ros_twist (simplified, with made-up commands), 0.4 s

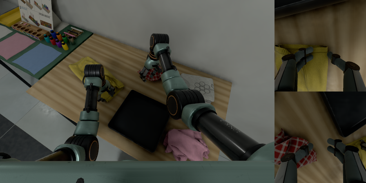R 612 -65 889, -9 15 -98, -52 83 18, 37, tips 0 -28 146, 12 26 147, -12 26 147. L 517 180 822, 4 -4 -100, -74 67 -6, 36, tips 0 27 146, 12 -27 147, -12 -27 147. Base. Head 0 57. Camera 124 0 1499, 54 0 -84, 0 -100 0

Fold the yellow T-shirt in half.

right_twist: {linear: {x: 0.000, y: 0.000, z: 0.000}, angular: {x: 0.00, y: 0.00, z: 0.00}}
right_gripper: {position: 0.037}
right_thumb: {thumb_x: 0.000, thumb_y: 0.000, thumb_z: 0.000}
right_index: {index_x: 0.000, index_y: 0.000, index_z: 0.000}
right_middle: {middle_x: 0.000, middle_y: 0.000, middle_z: 0.000}
left_twist: {linear: {x: 0.000, y: -0.001, z: -0.007}, angular: {x: 0.00, y: 0.00, z: 0.00}}
left_gripper: {position: 0.028}
left_thumb: {thumb_x: 0.000, thumb_y: -0.017, thumb_z: -0.005}
left_index: {index_x: 0.000, index_y: 0.016, index_z: -0.005}
left_middle: {middle_x: 0.000, middle_y: 0.013, middle_z: -0.004}
cmd_vel: {linear: {x: 0.000, y: 0.000}, angular: {z: 0.000}}
head: {pan: 0.00, tilt: 0.00}
